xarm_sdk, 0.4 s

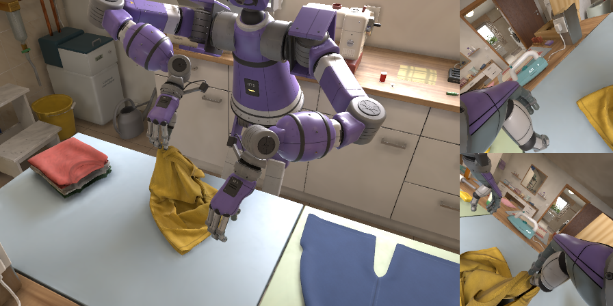R 447 -90 195, 26 0 -97, 96 13 26, 0, tips 13 38 124, 22 49 125, 3 49 126, -12 47 122. L 592 180 143, 0 0 -100, -97 24 0, 50, tips 15 -14 124, 21 -80 125, 4 -79 126, -12 -80 121. Base. Camera 1155 478 850, -71 -36 -61, -45 89 0
right.set_servo_cartesian([447.0, -90.4, 195.2, 165.0, 1.6, 97.0])
right.set_gripper_position(0)
right.move_thumb(12.8, 37.7, 123.9)
right.move_index(21.9, 49.0, 125.3)
right.move_middle(3.2, 48.5, 126.0)
right.move_ring(-12.1, 47.2, 121.5)
left.set_servo_cartesian([592.1, 179.6, 142.8, -179.9, 0.0, -103.6])
left.set_gripper_position(446)
left.move_thumb(15.1, -14.0, 124.1)
left.move_index(21.3, -79.7, 125.0)
left.move_middle(4.2, -79.1, 125.5)
left.move_ring(-12.3, -80.2, 121.5)
base.move(0.0, 0.0, 0.0)

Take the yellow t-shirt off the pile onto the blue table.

right.set_servo_cartesian([447.3, -80.8, 161.3, 165.8, 1.4, 97.0])
right.move_thumb(20.5, 74.5, 104.4)
right.move_index(17.8, 26.0, 112.8)
right.move_middle(5.4, 35.7, 118.3)
right.move_ring(-12.1, 47.3, 121.6)
left.set_gripper_position(445)
left.move_thumb(15.0, -13.9, 124.2)
left.move_middle(4.4, -79.4, 125.1)
base.move(0.0, -0.1, 0.0)
